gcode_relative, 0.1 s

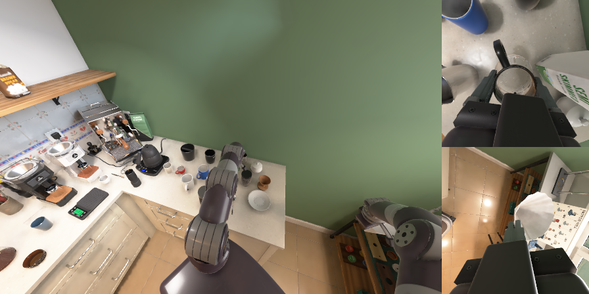R 654 -184 253, 41 -26 -87, 75 -45 49, 3. L 509 537 112, 1 31 -95, 100 -4 0, 78. Base. Head 48 42. Camera 1 64 944, 50 55 -67, 74 -67 0

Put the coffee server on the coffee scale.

T1 G91 G1 X0.0 Y0.0 Z0.0 A0.0 B0.0 C0.0 S0.0
T2 G91 G1 X0.0 Y0.0 Z0.0 A0.0 B0.0 C0.0 S67.9
